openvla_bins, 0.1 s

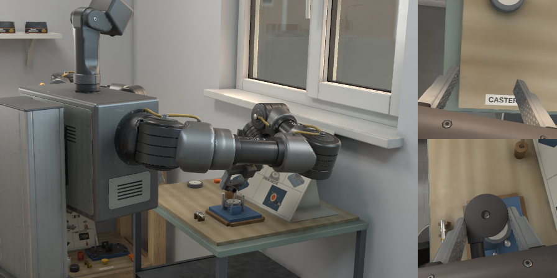R 70 133 1857, -33 68 66, 85 -9 51, 55. L -176 126 2122, 28 91 31, 34 20 -92, 76. Base. Camera 631, 2 -98 -21

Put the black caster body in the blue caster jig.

129 129 127 128 128 128 100 128 128 128 128 128 128 176 128 128 128
